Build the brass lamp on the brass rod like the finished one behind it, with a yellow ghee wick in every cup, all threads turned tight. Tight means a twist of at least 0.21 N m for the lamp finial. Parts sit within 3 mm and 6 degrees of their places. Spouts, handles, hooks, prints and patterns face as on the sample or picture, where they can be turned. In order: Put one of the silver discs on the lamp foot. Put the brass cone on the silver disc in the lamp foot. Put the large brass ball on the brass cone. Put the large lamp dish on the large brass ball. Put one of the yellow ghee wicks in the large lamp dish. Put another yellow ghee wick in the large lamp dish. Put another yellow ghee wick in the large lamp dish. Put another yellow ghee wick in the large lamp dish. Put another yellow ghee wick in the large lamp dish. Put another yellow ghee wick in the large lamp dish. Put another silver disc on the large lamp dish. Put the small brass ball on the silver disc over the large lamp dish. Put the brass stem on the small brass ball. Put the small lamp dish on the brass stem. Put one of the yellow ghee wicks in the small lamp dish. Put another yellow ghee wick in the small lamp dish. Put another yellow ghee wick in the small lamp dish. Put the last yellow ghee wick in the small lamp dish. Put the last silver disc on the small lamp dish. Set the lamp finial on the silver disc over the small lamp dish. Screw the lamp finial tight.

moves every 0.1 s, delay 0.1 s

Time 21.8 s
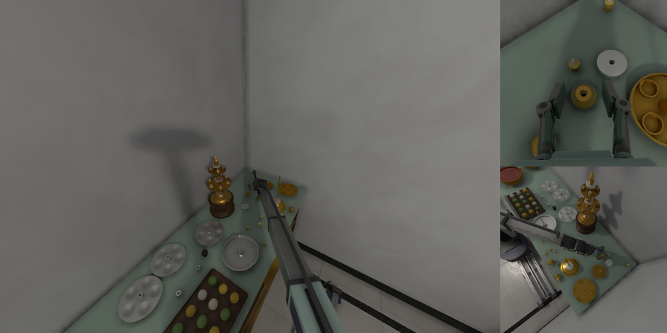C534 R505719506476565572595500532051e522677441

R500509500
hold
hold
hold
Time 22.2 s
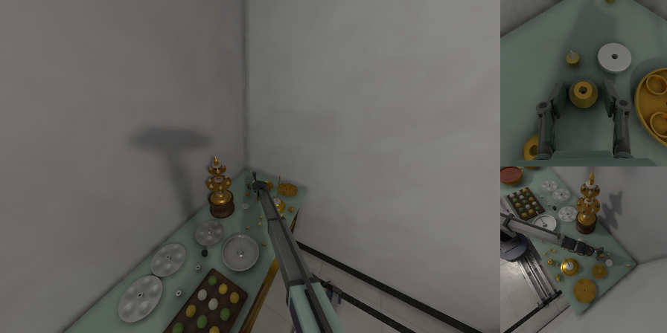C534 R505722506476565572595500532051e522680441

R500500500500500500478
hold
hold
hold
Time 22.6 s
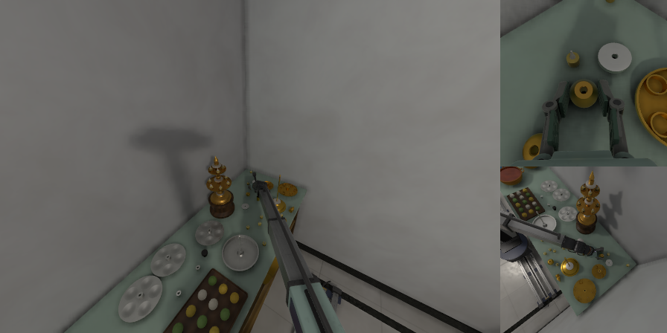C534 R505722506476565572595500532040e522680441

R500498500
R500491500
R500481499
R502466498
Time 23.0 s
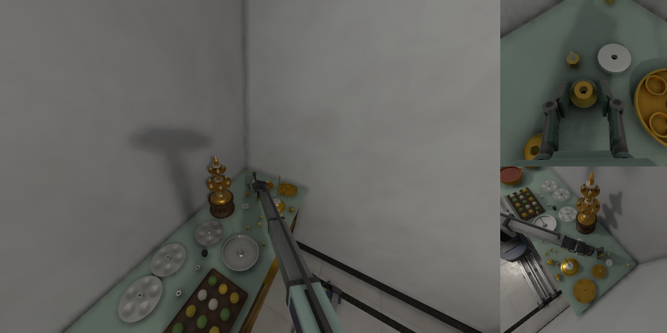C534 R505720506476565572595500532040e522678441

R504454495
R510445490
R515443484
R518442480
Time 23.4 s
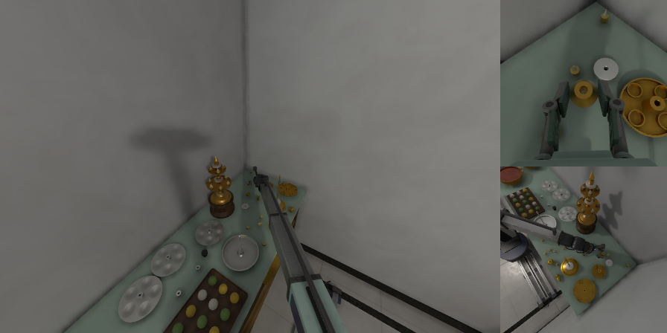C534 R507705504476565572595500532040e523667439

R519442478500499500500
R520442477
R521442477
R522443476
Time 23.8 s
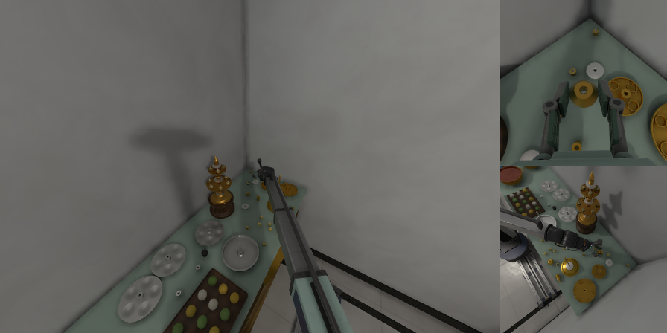C534 R514685496475565572594500533040e529648432

R523444475
R525447472501499500500
R528451469
R532456465
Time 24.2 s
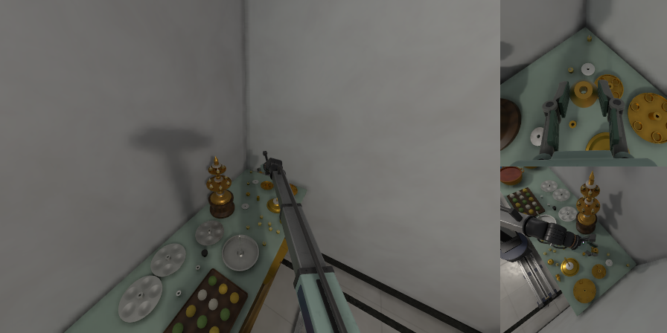C534 R523663486475565572594499534040e539627420

R535461462
R537469459
R539475457
R539483457500499501500
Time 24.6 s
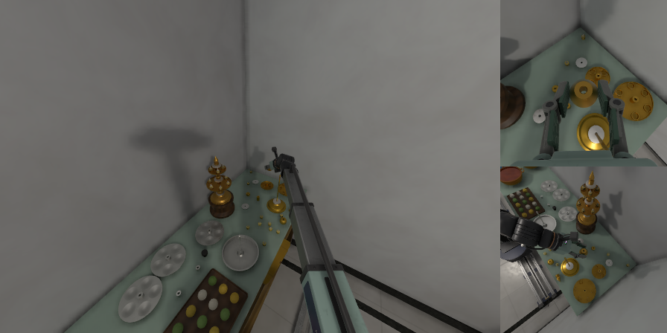C534 R536651472474564572594499534040e551617406

R537489459
R529493468
R521497477
R511499488
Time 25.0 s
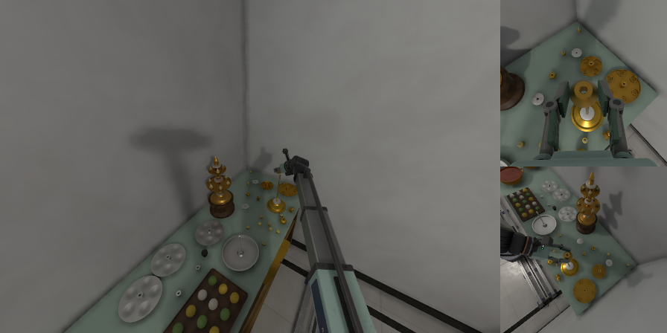C534 R546648460473564572594500535040e559615395

hold
hold
hold
R500503500
R499507499
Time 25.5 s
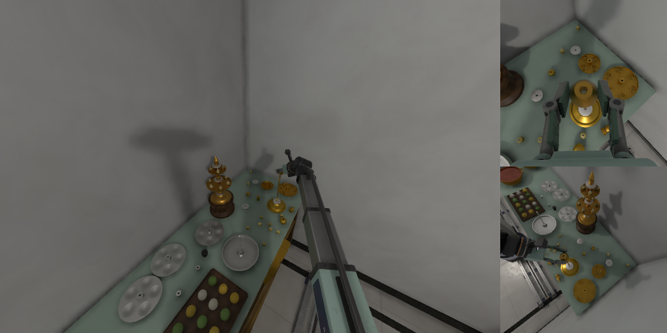C534 R549648458473564572594500535040e562614392

R499509499
R499509499
R500509500
R500510500
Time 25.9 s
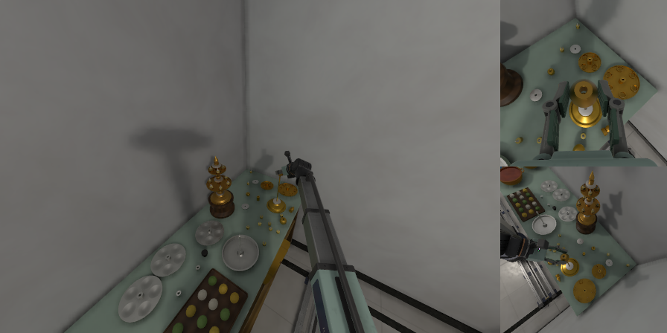C534 R548651458473564572594500535040e562617392

R500515500
R500522500
R500534500
R500543500
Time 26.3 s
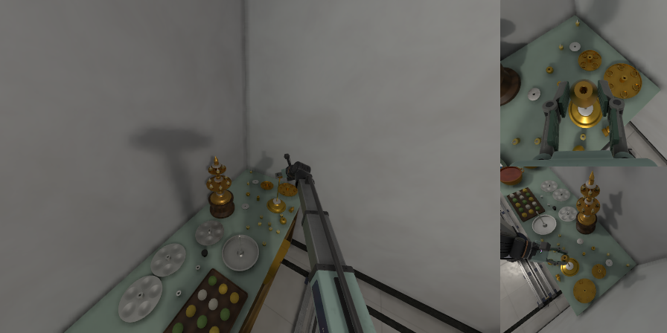C534 R548657458473564572594500535040e562622392

R500549499
R500550499
R500551499
R500551499
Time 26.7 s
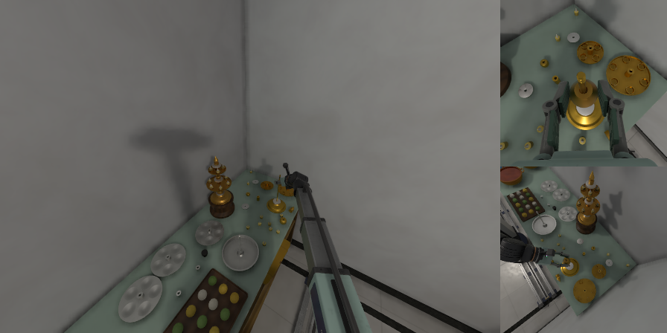C534 R548673458473564572594500535040e562636392

R500551500
R500551500
R500551499
R500548499
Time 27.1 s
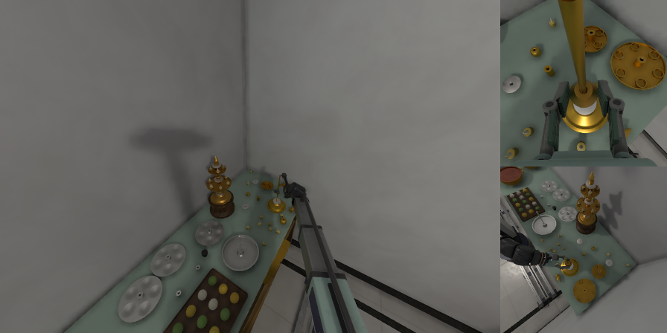C534 R548691458473564572594500535040e562652392

R500540499
R500530500
R500521500
R501514500
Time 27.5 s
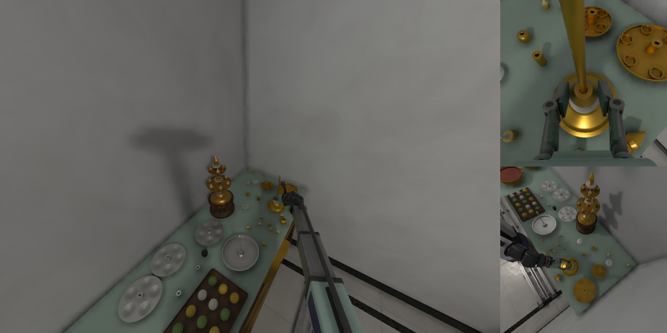C534 R548707458473564572594500535040e562667393

R500508499
hold
R500501499
hold
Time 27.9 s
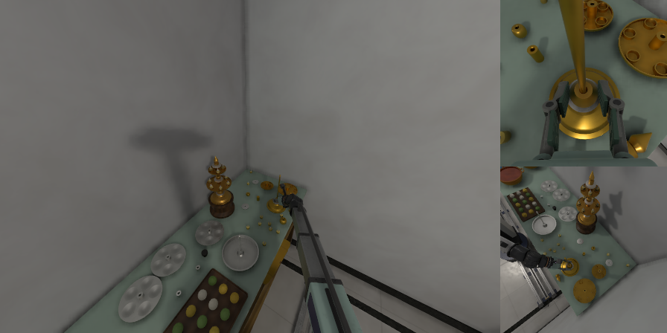C534 R548710458473564572594500535040e562668393

hold
R500500500
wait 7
R500500500500500500516
hold
hold
hold
hold
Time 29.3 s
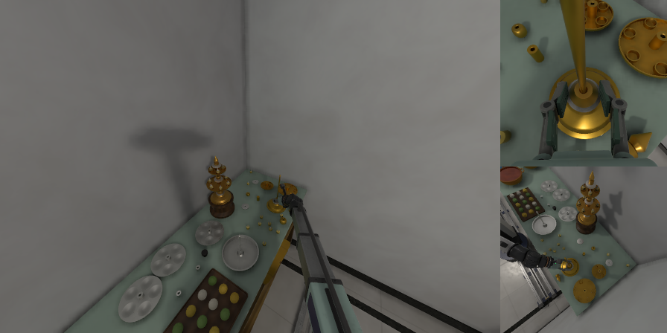C534 R548710458473564572594500535053e562668393

hold
R501499499
R503494493
R505488484
R508481473
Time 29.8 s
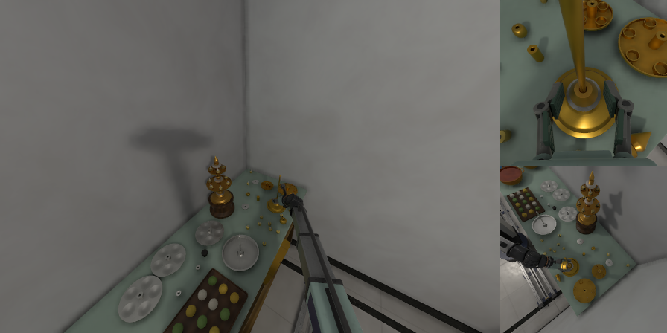C534 R549709458473564572594500535056e562668392

R510480463
R510487451
R508498443500499500500
R506507440
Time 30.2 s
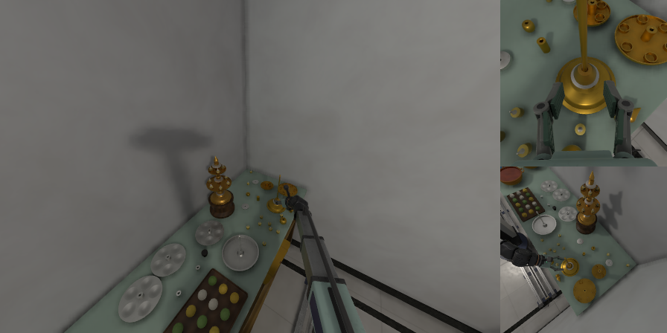C534 R552703446473564572594500535056e564662380

R505510444
R504509455500499500500
R503507468
R502504483
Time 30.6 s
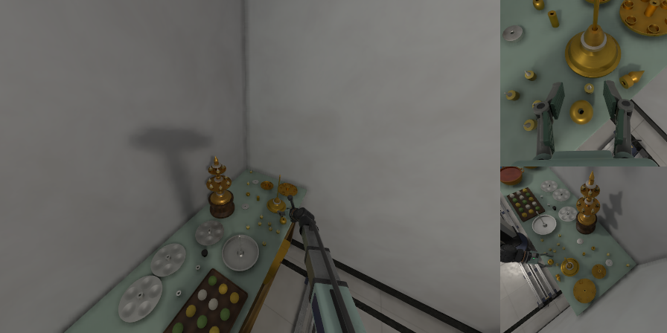C534 R554706424472564572593500536056e566664358

hold
hold
hold
R500507500
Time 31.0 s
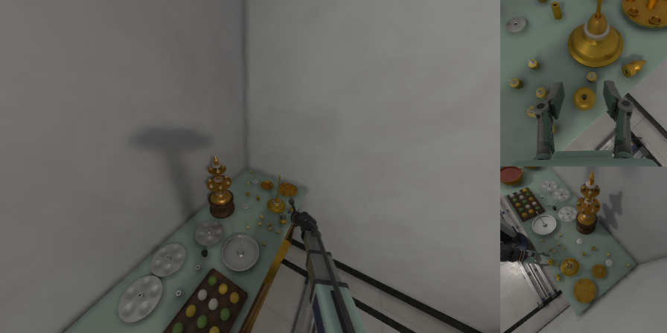C534 R554707422472564572593500536056e567665357

R500513499
R500520499
R500523499
R500524500
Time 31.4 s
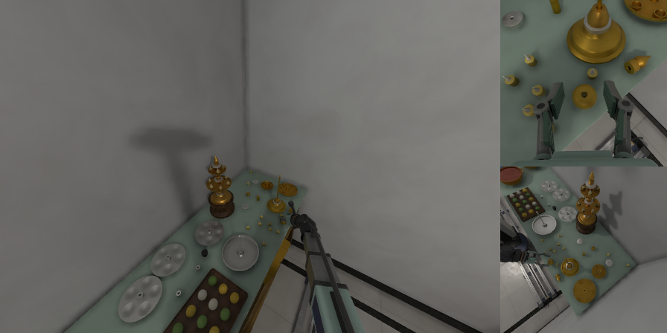C534 R554713421472564572593500536056e567670357

R500523500
R500519500
R500515500
R500509500
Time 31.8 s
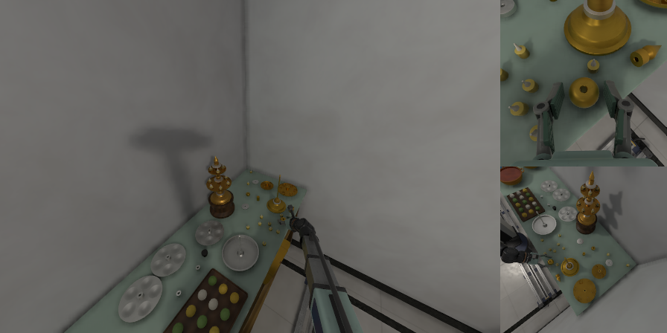C534 R554720421472564572593500536056e567676357

R500504500
hold
hold
R500500500499500500478
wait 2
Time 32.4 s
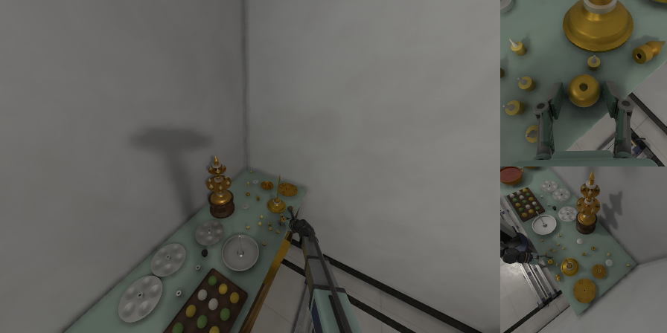C534 R554721421472564572593500536056e567677357

hold
hold
hold
R500495500
R500486500
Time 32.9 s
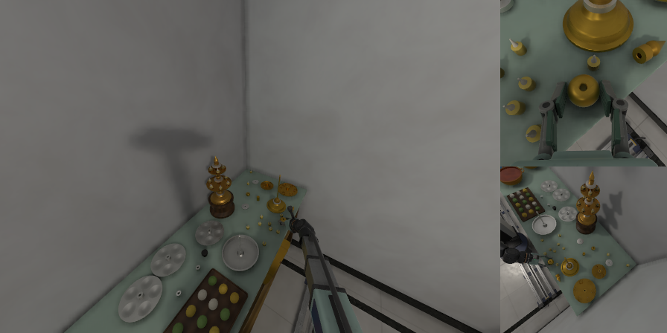C534 R554721421472565571593500536046e567676357

R500471501
R500456503
R499445508501500500500
R498439516
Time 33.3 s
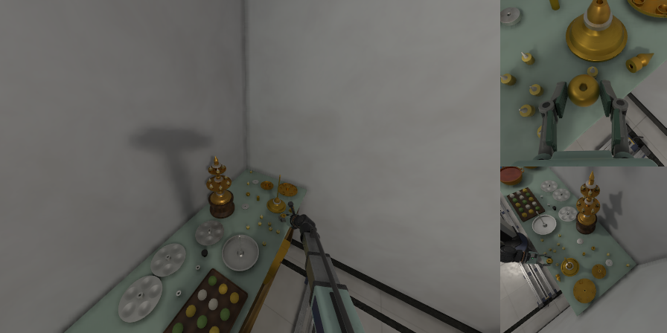C534 R554708422472565571593500536046e567665358

R497437521
R496436525
R496436525
R496436526
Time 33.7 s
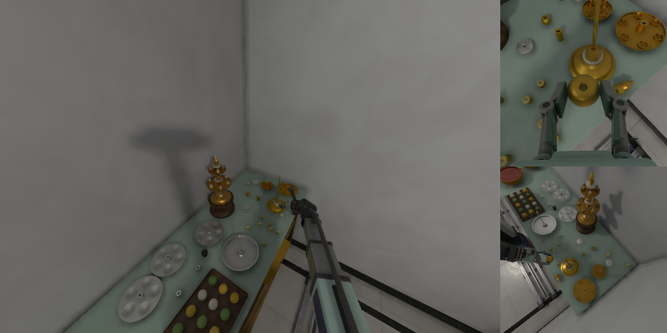C534 R553689429473565571593500536046e566651363

R496436526
R496436526501501500500
R496437527
R495438529
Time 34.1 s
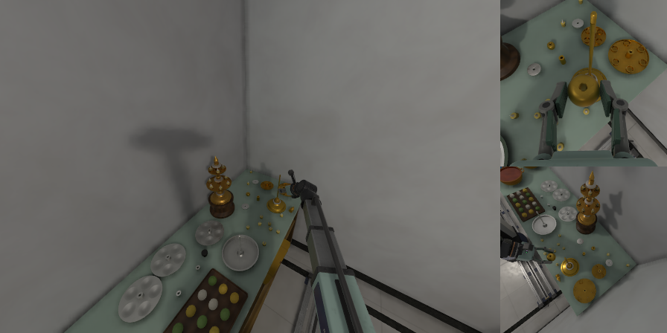C534 R551663440473565571594500535046e564627374

R495443534
R494452539
R495469538
R495490531500501500500
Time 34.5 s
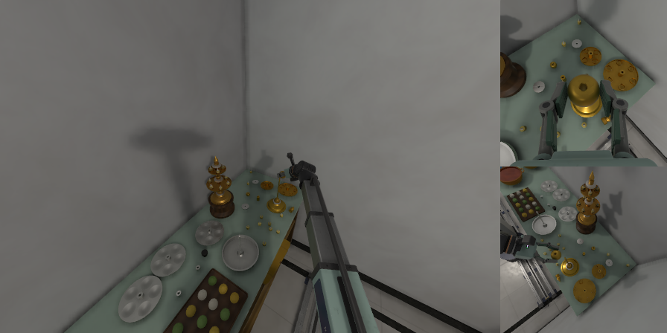C534 R550647451473564572594500535046e563615383

R497502520
hold
hold
hold
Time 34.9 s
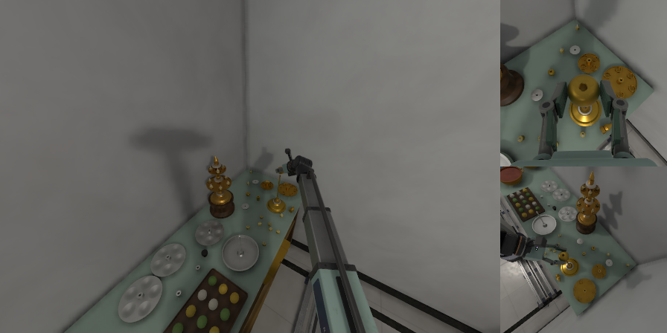C534 R549647458474565572594500534046e562613392

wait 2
R500503500
R499506499
R499508499
R499508499
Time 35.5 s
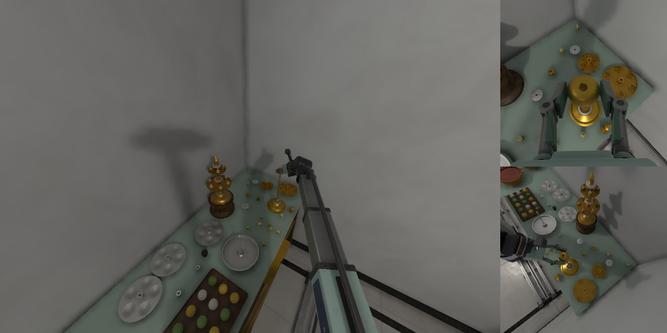C534 R549649458474565572594500534046e561615392

R500508499
R500509500
R500511500
R500515500
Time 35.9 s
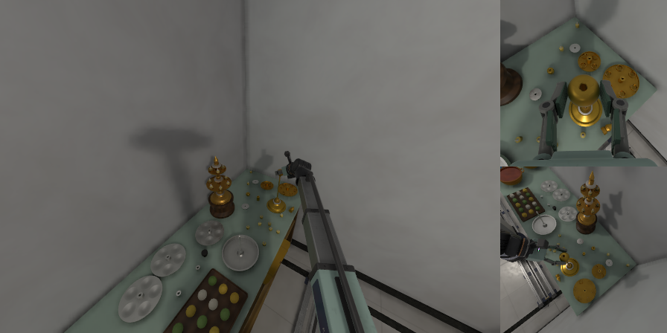C534 R548652458474565572594500534046e561617392

R500525499
R500536499
R500544499
R500547499
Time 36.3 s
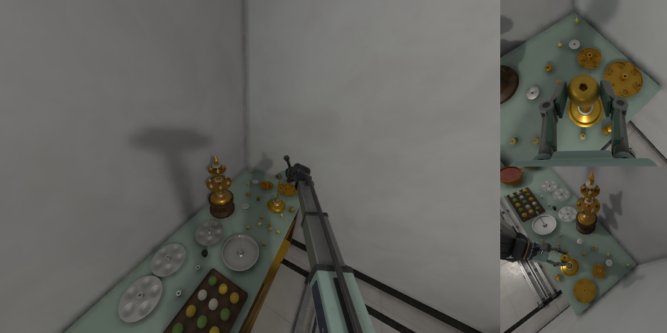C534 R548662458474565572594500534046e561628392

R500547499
R500548499
R500548500
R500547500
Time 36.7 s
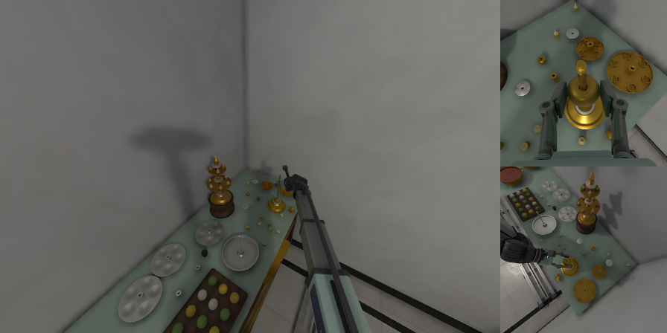C534 R548677458474565572594500534046e561639392

R500547499
R501544499
R501536499
R500527499
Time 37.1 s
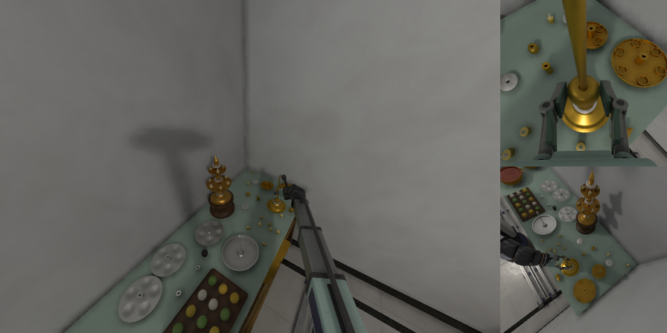C534 R548694458474564572594500534046e561654392

R500517499
R500512499
hold
R500502499
